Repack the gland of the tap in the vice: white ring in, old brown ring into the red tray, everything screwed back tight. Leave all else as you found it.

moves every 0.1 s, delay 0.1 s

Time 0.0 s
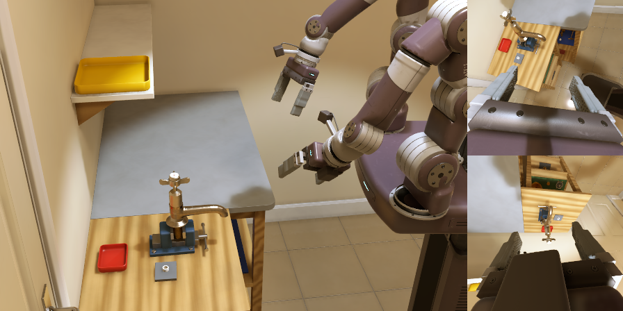C532 R532678602463591481543499410094e608585600 L536686526454575548589536528094e601587507

hold
B502502505
B508509516
L499500499 B515517531
B521525546
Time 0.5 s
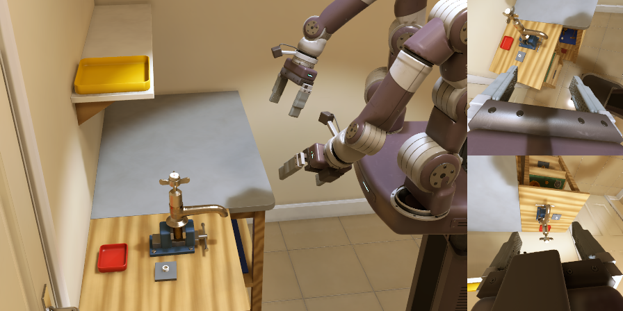C532 R529678598463590479546498411094e605585598 L536686522452575546588537531094e601587505

B526531557
B529535564
B531537568
B530537568
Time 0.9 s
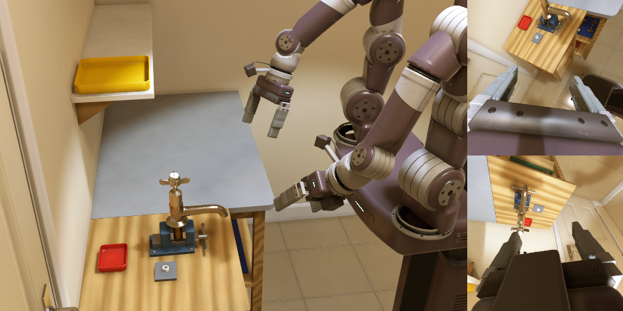C532 R513679571467591474560498420094e587585582 L531686497446575539582536544094e599587490

B528535563
B524530554
B520523543
B513515529
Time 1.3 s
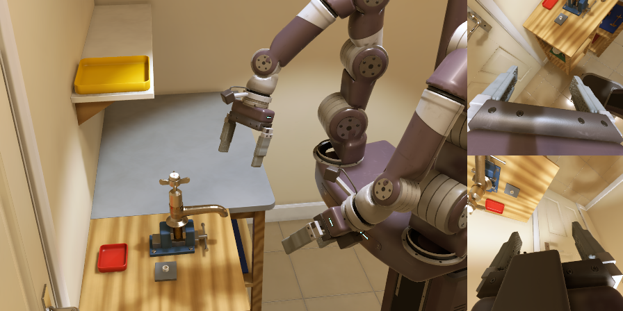C532 R499679534473591468574499433094e571585560 L532687465440575528572536559094e600587472

B506507514
hold
hold
hold
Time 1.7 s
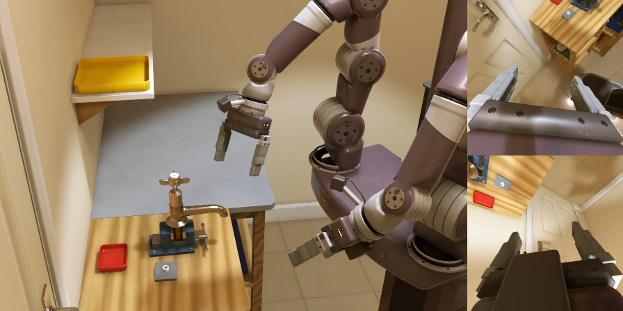C532 R497678524474591467577499437094e567585554 L534686457438575524569536563094e601587467

hold
hold
hold
hold
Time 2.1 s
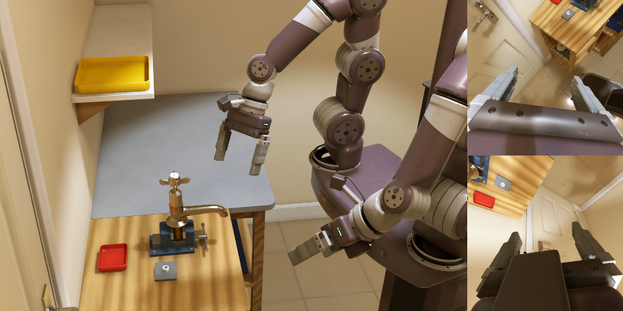C532 R497679524474591467577499437094e567585554 L533686457438575524569536563094e601587467

hold
R492505512502504499460
R483511523504508498460
R476515532505511498460
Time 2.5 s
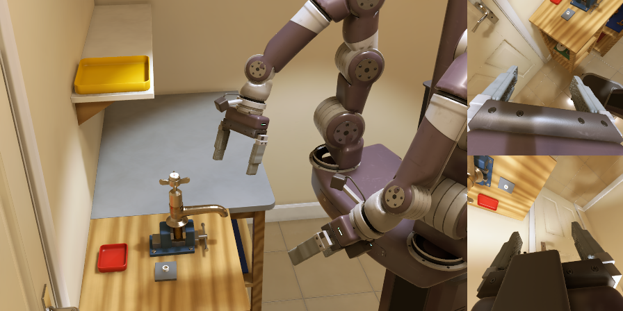C532 R496679526474591468576499435092e565585553 L534686457438575524569536563094e601587467

R473517537506513497481
R472518540507514498500
R472518540507515499500
R472518540507515499500
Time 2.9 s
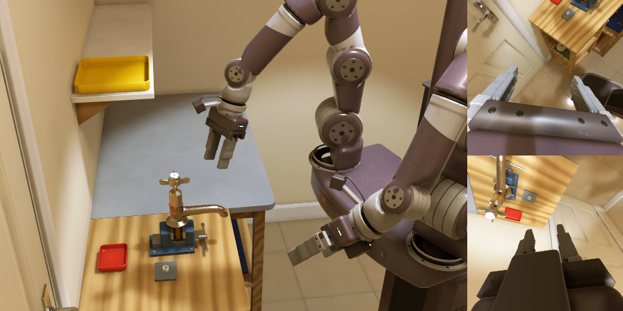C532 R485687542474594480563501422042e551586553 L533686457438575524569536563094e601587467

R472518540507515500500
R472518540507514501500
R473517538507514501500
R478513532506512501500
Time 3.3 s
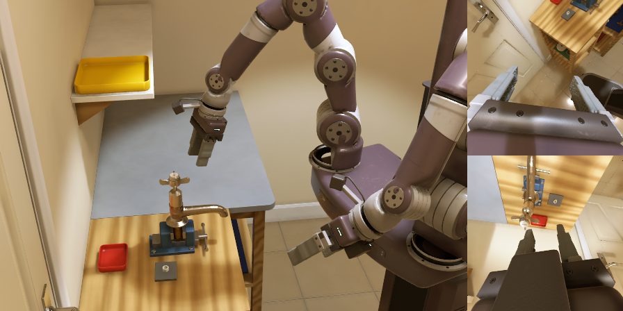C532 R471696561472596497542509410042e536589556 L533686457438575524569536563094e601587467

R484510524504509501500
R492505513503505501500
hold
hold
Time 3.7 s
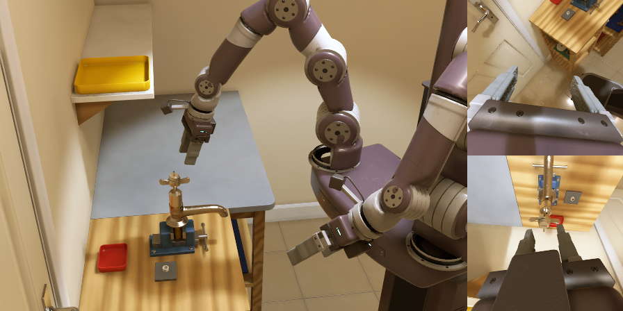C532 R465700570472596505532514406042e527593559 L533686457438575524569536563094e601587467

R501499500
R500500500500500499500
R495502501499500495500
R488504501498500490500
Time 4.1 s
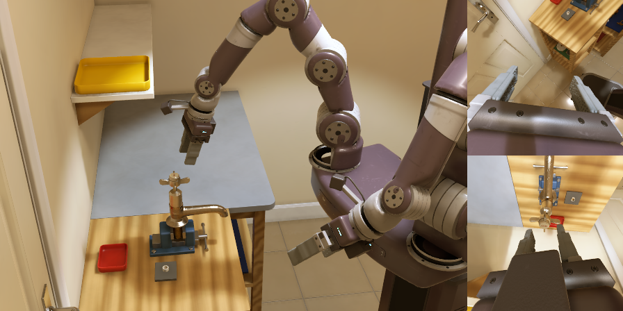C532 R465700570473596505532514406042e527593559 L533686457438575524569536563094e601587467

R483506501497500486500
R482508501497500484500
R486511501498500487500
R492513500499500492500
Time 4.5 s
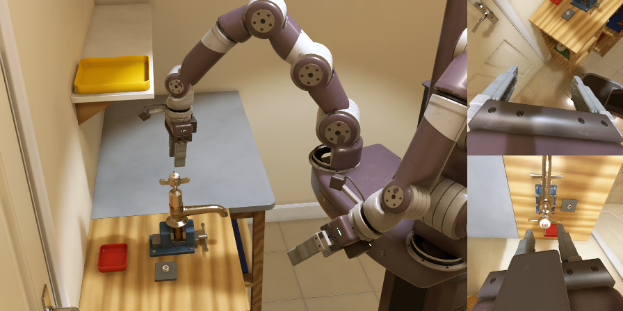C532 R457703571494600501534502406042e515600561 L533686457438575524569536563094e601587467

R497508500500500496500
R501501499500500499500
R502498499
hold
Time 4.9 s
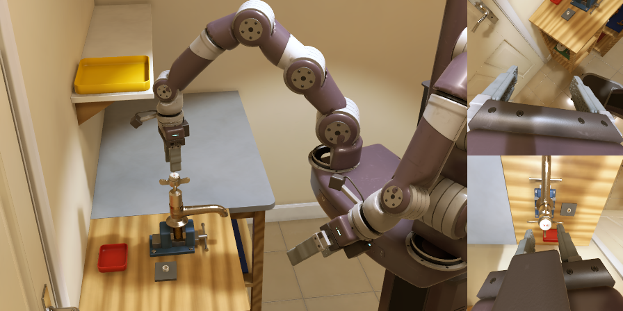C532 R456706571500600500534500406042e509605562 L533686457438575524569536563094e601587467

hold
hold
hold
R501498500
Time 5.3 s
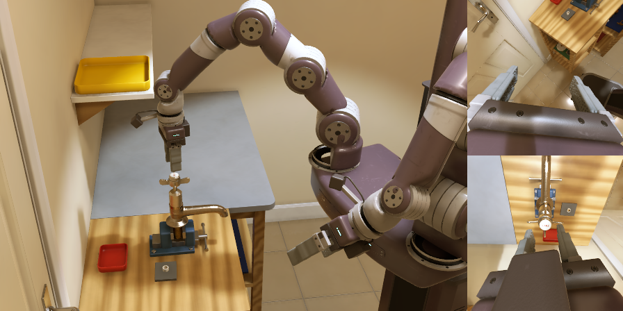C532 R456707571500600500534500406042e509605562 L533686457438575524569536563094e601587467

hold
hold
hold
R501510499
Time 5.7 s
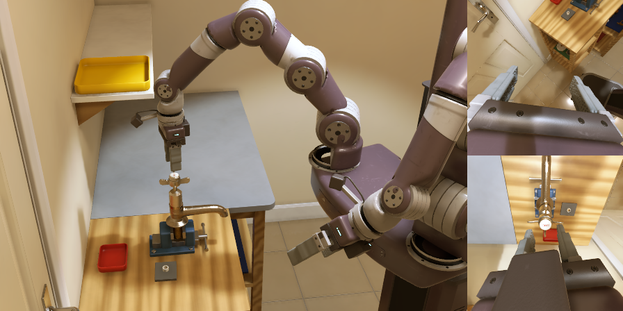C532 R456706571500600500534500406042e509605562 L533686457438575524569536563094e601587467

R501521499
R501521500
R501516500
R501508500
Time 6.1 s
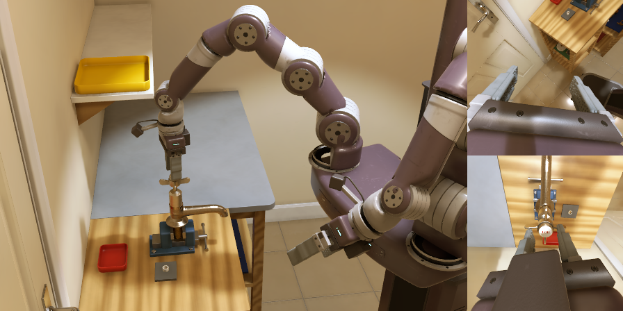C532 R455714571500600500534500406042e506608562 L533686457438575524569536563094e601587467

R502502499
hold
hold
R501498500500500500460
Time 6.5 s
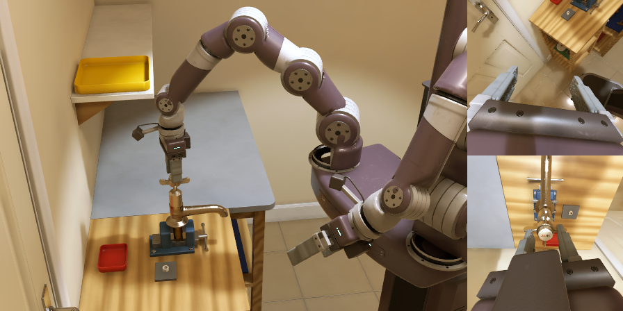C532 R456716571500600500534500406042e505609562 L533686457438575524569536563094e601587467

R501499500500500500460
R501499500500500500469
hold
hold
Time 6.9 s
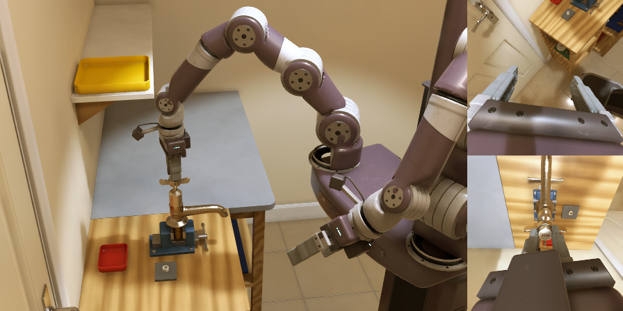C532 R456716571500600500534500406025e505609562 L533686457438575524569536563094e601587467

hold
R501499500500492501500
R501499500500483501500
R501499500500474500500
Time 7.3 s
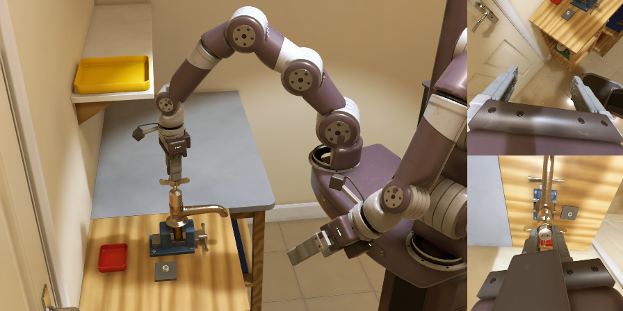C532 R456716571499600500542500409025e505609562 L533686457438575524569536563094e601587467

R501499500500466500500
R501499500500458500500
R501499500500452500500
R501499500500449500500
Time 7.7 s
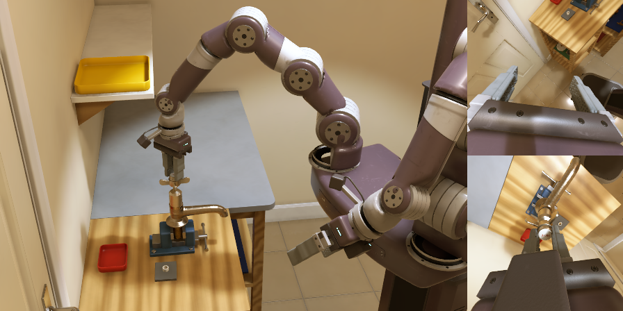C532 R456716571500600499584500446025e505609562 L533686457438575524569536563094e601587467

R501499500500449500500
R501499500500449500500
R501499500500448500500
R501499500500448500500
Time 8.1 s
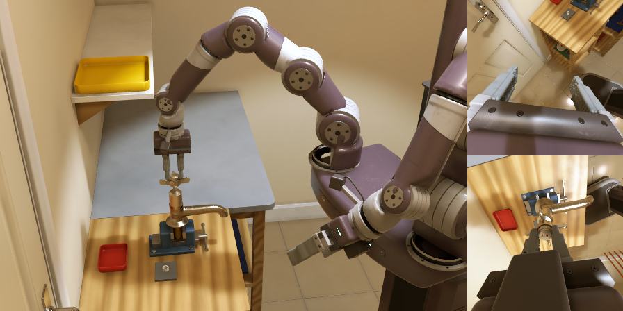C532 R456715571500600499598500521025e505609562 L533686457438575524569536563094e601587467

R501499500500449500500
R501499500500449500500
R501499500500448500500
R501499500500448500500
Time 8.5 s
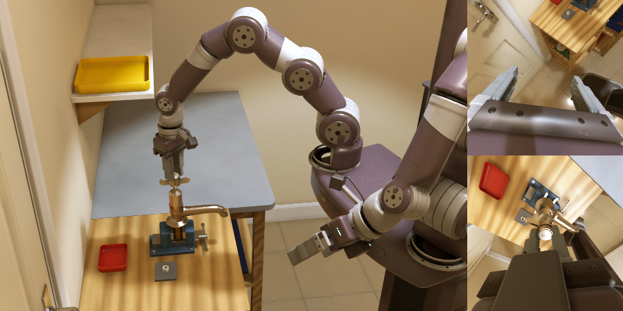C532 R456715571500600499554500584025e505609562 L533686457438575524569536563094e601587467

R501499500500449500500
R502499500500449500500
R502499500500448500500
R502499500500448500500
